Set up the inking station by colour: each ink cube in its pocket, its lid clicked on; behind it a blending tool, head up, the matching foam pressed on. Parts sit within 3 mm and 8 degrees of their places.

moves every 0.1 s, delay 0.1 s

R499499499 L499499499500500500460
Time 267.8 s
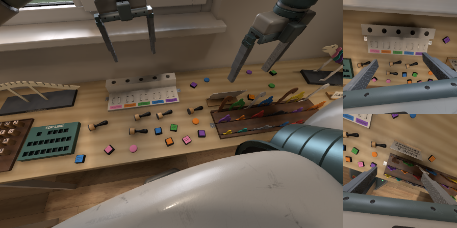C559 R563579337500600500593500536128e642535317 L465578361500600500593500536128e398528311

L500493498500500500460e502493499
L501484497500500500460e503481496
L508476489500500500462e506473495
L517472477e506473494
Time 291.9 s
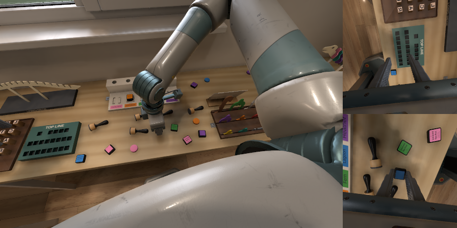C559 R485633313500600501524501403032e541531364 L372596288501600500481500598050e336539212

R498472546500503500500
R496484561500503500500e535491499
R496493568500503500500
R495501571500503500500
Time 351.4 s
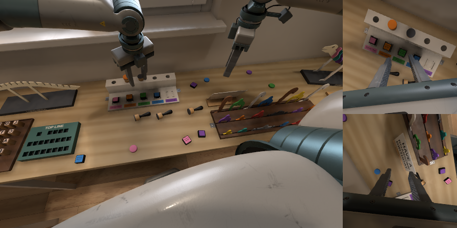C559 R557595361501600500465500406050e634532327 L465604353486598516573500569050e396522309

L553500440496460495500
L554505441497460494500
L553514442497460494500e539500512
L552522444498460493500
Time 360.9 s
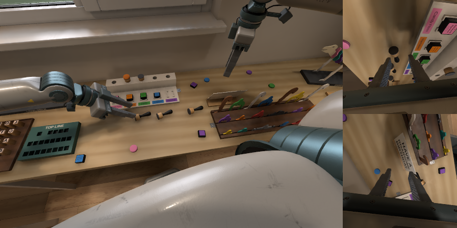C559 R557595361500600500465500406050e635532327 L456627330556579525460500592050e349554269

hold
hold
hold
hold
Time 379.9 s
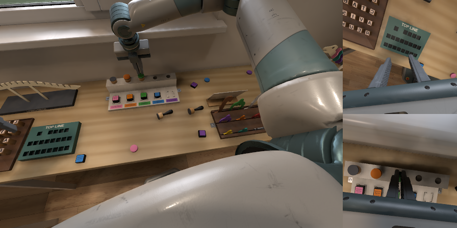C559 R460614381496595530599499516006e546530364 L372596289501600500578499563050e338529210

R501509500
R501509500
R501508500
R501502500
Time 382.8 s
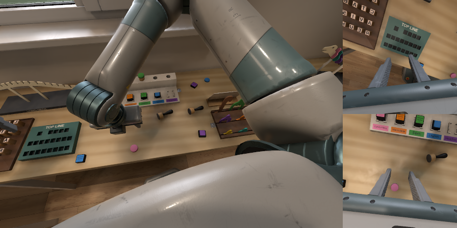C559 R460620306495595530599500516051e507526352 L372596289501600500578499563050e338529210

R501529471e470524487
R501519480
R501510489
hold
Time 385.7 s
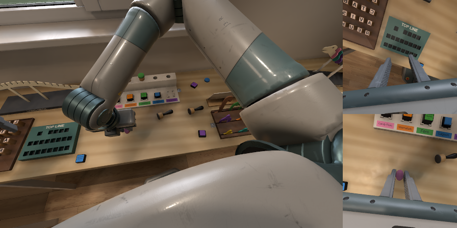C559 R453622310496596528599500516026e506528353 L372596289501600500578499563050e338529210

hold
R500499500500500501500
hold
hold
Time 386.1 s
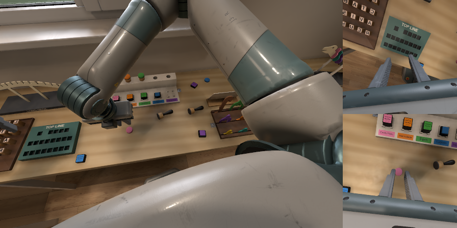C559 R452620313496596529599499516026e508526353 L372596289501600500578499563050e338529210

hold
R501491499500500500524
R501487500
R501497502
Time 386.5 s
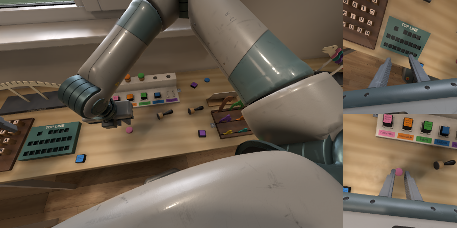C559 R452620313495596529599500516028e509526353 L372596289501600500578499563050e338529210

R501516503
R500533503
R500538502
R500533500
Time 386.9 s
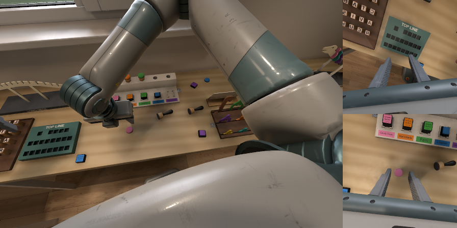C559 R452622314495596529599500516050e508529354 L372596289501600500578499563050e338529211

R501523499
R501512499
hold
hold
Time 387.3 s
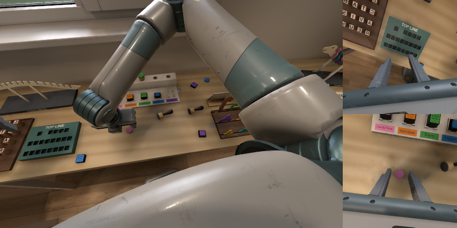C559 R452632314496596529599500516050e507536354 L372596289501600500578499563050e338529210

hold
R501505499501500501500
R501510499
R501514499
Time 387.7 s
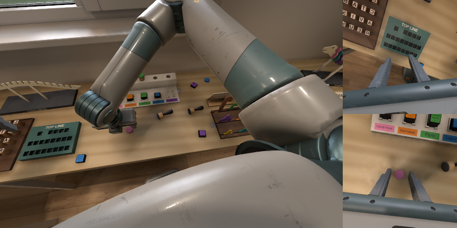C559 R452633314495596529599500516050e507536354 L372596289501600500578499563050e338529210

R501513499
R501510500
R501507500
hold
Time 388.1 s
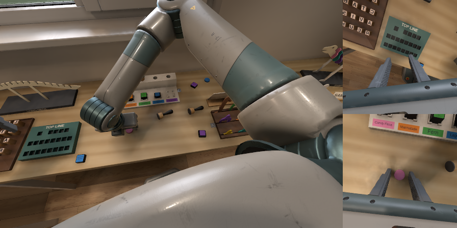C559 R452637314495595530599500516050e506540354 L372596289501600500578499563050e338529210

R501501499
hold
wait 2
R501499500500500500476
hold
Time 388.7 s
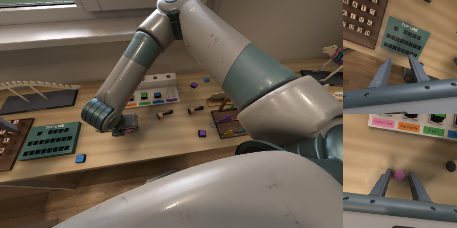C559 R452638314495595530599500516050e505541354 L372596289501600500578499563050e338529210

hold
hold
R501498499
R501490500
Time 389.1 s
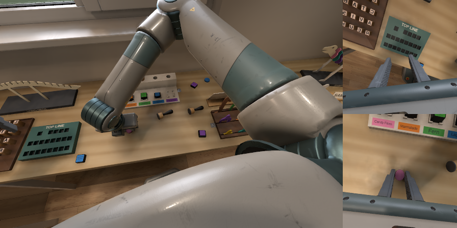C559 R452638314495595529599500516028e505541354 L372596289501600500578499563050e338529210

R500480502
R496466511
R491456522e515465501
R486448535e522460502
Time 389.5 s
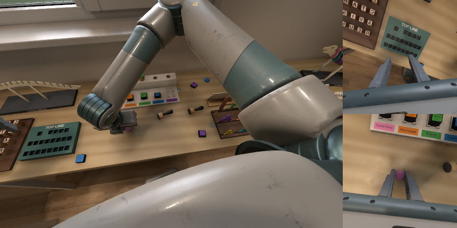C559 R451633315495595529599500516027e507537354 L372596289501600500578499563050e338529210

R482446545500500499500e523464502
R478452554e522475503
R476461561
R473474567
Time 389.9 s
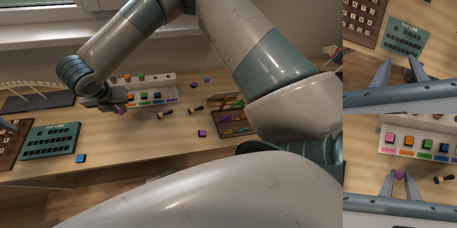C559 R445616329496596529599499516027e514525355 L372596289501600500578499563050e338529211

R472483571
R471492572
R471497572
R474502564
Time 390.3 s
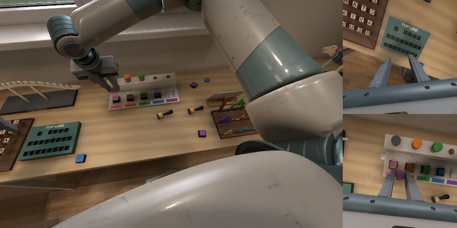C559 R435609352496596529599499516027e517525357 L372596289501600500578499563050e338529210

R479506554
R485508538
R491508525
R495506512
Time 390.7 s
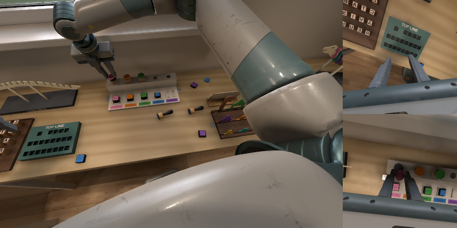C559 R427610371496596528599499516027e514530356 L372596289501600500578499563050e338529210

hold
hold
hold
hold
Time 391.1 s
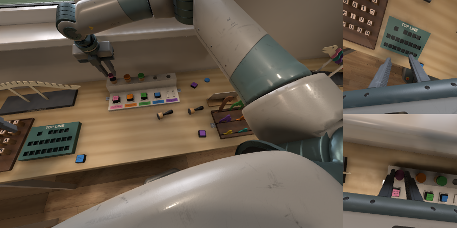C559 R426612374496596529599499516027e513532356 L372596289501600500578499563050e338529210

hold
hold
R501499499
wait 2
R501504499
R501509499
R501511499
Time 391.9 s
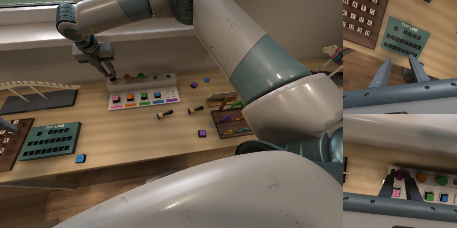C559 R426613374496595530599499516027e513532356 L372596289501600500578499563050e338529210

R501510500
R501506500
R502504500
hold
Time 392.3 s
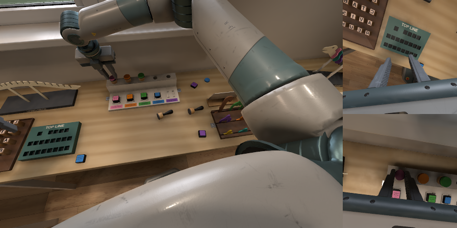C559 R426616374496595529599499516027e512534356 L372596289501600500578499563050e338529210

hold
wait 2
R501500499500500500512
hold
hold
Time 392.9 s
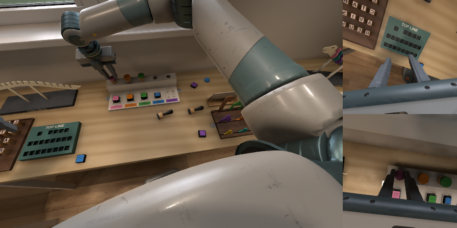C559 R426617374496595530599500516036e512534357 L372596289501600500578499563050e338529210

hold
R501497499
R501495499
R501491500
R501490502
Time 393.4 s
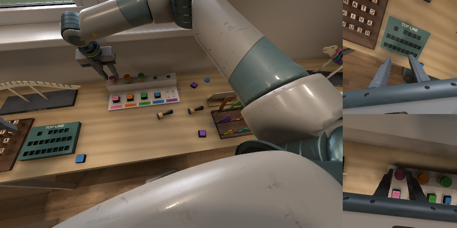C559 R426616374496595530599499516039e512534356 L372596289501600500578499563050e338529210

R501490504
R501493504
hold
hold
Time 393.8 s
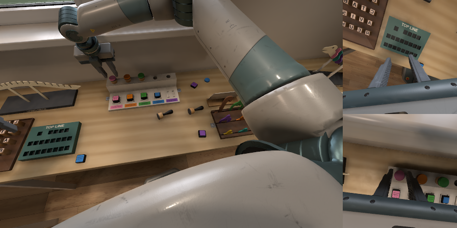C559 R426614375496595529599499516039e513533356 L372596289501600500578499563050e338529210

hold
hold
R501500499500500500470
R501501499
R501503499
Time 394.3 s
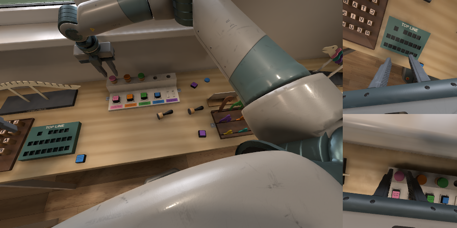C559 R426613376496595530599499516034e513533356 L372596289501600500578499563050e338529210

R501506499
R502508499
R502509499
R502509499
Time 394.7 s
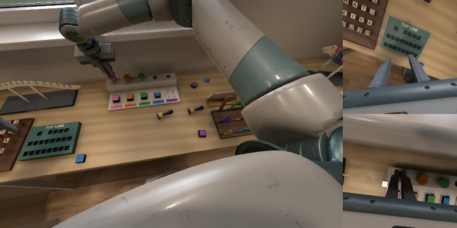C559 R425615376496595530599499516008e512534356 L372596289501600500578499563050e338529210

R502508499
R502502500
R502496500
R502495500
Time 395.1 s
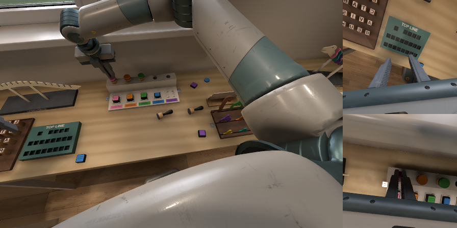C559 R425615376495595530599500516008e512534357 L372596289501600500578499563050e338529211

hold
hold
R501497498
hold
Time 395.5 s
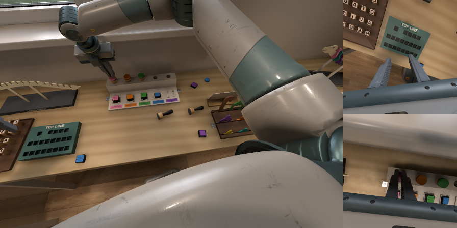C559 R426614376496595529599499516008e513533356 L372596289501600500578499563050e338529210

hold
R501491499500500501540
R502483496500500501540
R506473488500500501540e505481498
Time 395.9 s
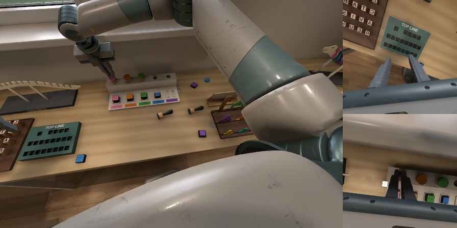C559 R426613375496595529599499516008e513533356 L372596289501600500578499563050e338529210

R509469479500500501512
R513474470
R514484466
R513495470
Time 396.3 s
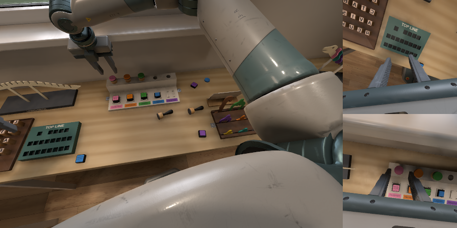C559 R428604370494595530599501516050e516526356 L372596289501600500578499563050e338529210

R509500478
R506501488
hold
hold
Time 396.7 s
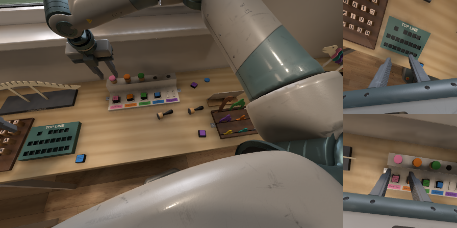C559 R431603362494595530599501516050e517523356 L372596289501600500578499563050e338529210

hold
B499500500
B491498500
B477494499
B461490498
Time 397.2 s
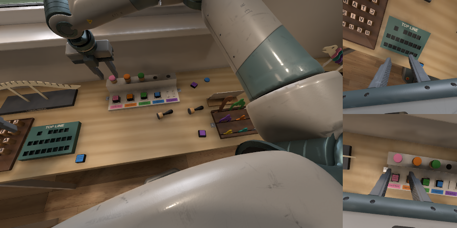C559 R431604361495596529599501516050e518523355 L372596288501600500578499562050e339529209

B450488497
B447488498
B453489498
B465492499
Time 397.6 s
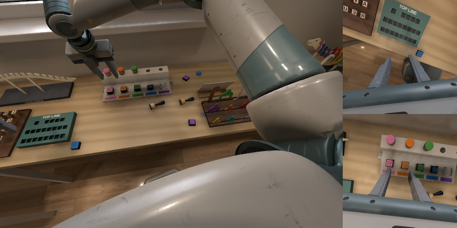C559 R431603361494595530599501516050e517523356 L372595288500600501578499562050e338529210

B482496499
hold
hold
hold
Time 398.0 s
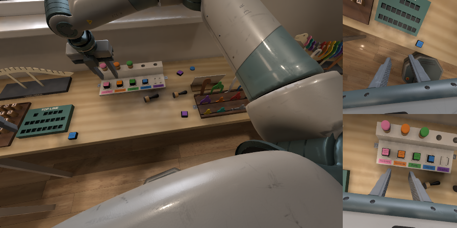C558 R430603362494595530599501516050e516524357 L371596290501600501578499563050e338529212

hold
hold
hold
hold
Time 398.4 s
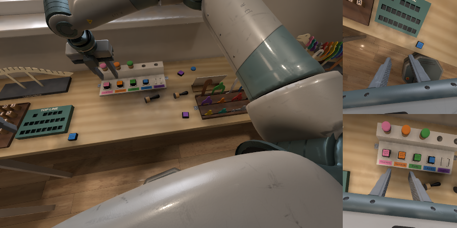C559 R431603361494595529599501516050e517523356 L372596289501600500578499562050e338529210

hold
hold
hold
R506491499 L502490499500499501500
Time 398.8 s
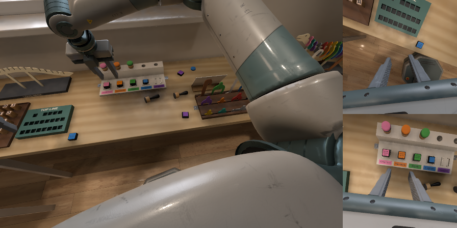C559 R431604362495595529599501516050e517523356 L372596289501600500578499563050e338529210

R512484499 L504482501500497501500
R528479498499501500500 L515478510500489501500
R546479496497501499500 L528484520499479500500
R563480495496502499500 L538504527499470500500e508474546
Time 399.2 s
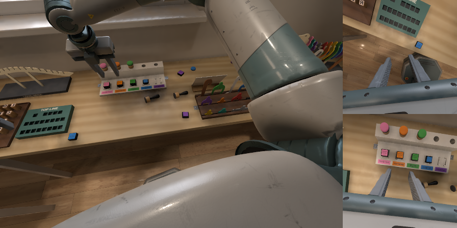C559 R434600361495595529599501516050e521521357 L373592290500600501576500565050e339526212

R574482495495502499500 L540527529500464500500e508481550
R580485494495502499500 L533549524500462500500e506495547
R582487493495502499500 L525562517501461500500e501514540
R582490492495503499500 L518569511501461499500e498529535
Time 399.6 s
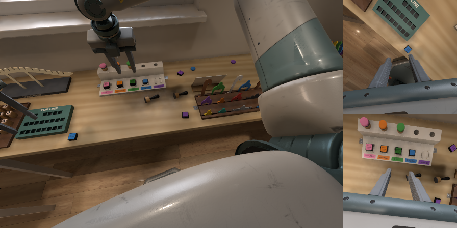C559 R456594360496597525599501514050e542516360 L384598299499600499546501589050e341519227

R582491493494503499500 L514570509501461499500
R583493493494503499500 L511563507501465500500
R584496493494502498500e581506487 L509554505501471500500
R584498493494502498500e581509482 L507539503501481500500
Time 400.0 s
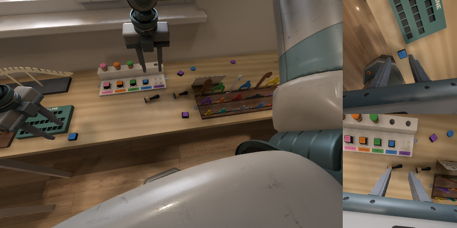C559 R483591358497598520599501511050e569516360 L389621303500600499503501600050e340528239

R584499493495503498500e581512477 L505526501501490500500
R583500492495503499500e581517472 L503513501e499511506
R583501492495503499500e580521467
R583503493494502499500e578524461
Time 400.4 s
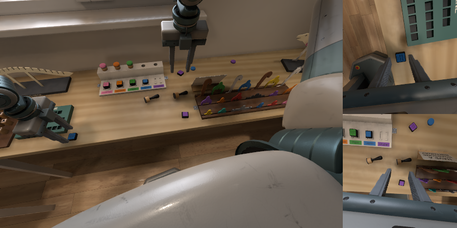C559 R511590356498599514600501508050e597519353 L391632304500600500486500599050e340533243

R583504493494502499500e575528456 L500499499
R583505493494502499500e571530451
R583506493495502499500
R582507493495503499500
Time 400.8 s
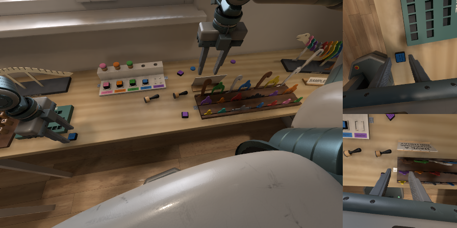C559 R538592354498600508600501506050e623528338 L391632304500600500486500599050e340535243

R581508493495503499500
R573507494495502499500
R562507494496502498500
R545505496
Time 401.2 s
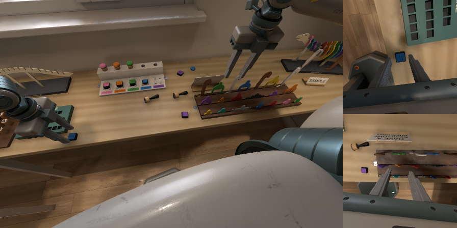C559 R564594353498600502600502503050e643541319 L391632304500600500486500599050e340535243

R530503497
R516501499
hold
R502499499
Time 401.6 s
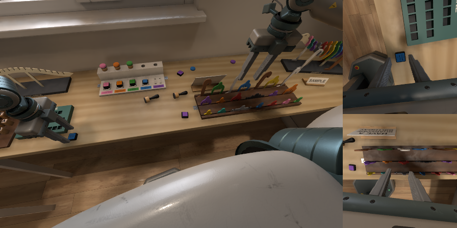C559 R577596352499600500600501502050e648546310 L391632304500600500486500599050e340535243

R500499499500500500500
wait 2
L500506500
L500513501
L500517501
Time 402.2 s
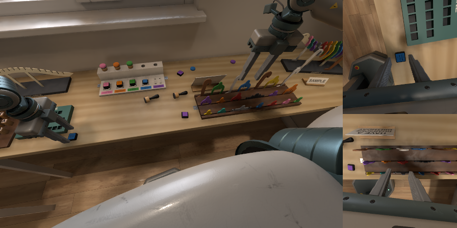C559 R577596352500600500600500502050e649546310 L391633304500600500486500599050e340535243

L500515500
L500510499
L500507499
hold
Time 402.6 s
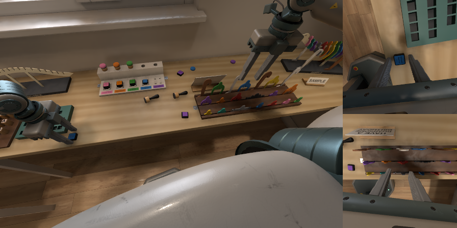C559 R577596352500600500600500502050e649546310 L391638304500600500486500599050e340538245

hold
hold
hold
L500499499500500499473
hold
